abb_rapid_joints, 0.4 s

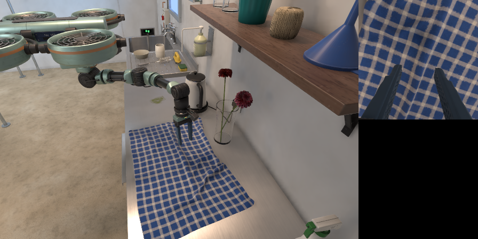R joints 21 96 85 45 89 88 3, 488 -435 119, 6 -17 -98, -94 -34 0, 48. Torso joints 559. Camera 310 -1120 784, 17 77 -61, 98 -22 -1
MoveAbsJ [21.0,96.3,84.6,45.0,88.6,88.2,3.4], vmax, fine, tool0;
g_MoveTo 48.0;
Set_torso [558.9];

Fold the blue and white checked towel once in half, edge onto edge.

MoveAbsJ [16.4,96.7,85.8,50.6,89.2,89.8,7.6], vmax, fine, tool0;
g_MoveTo 45.0;
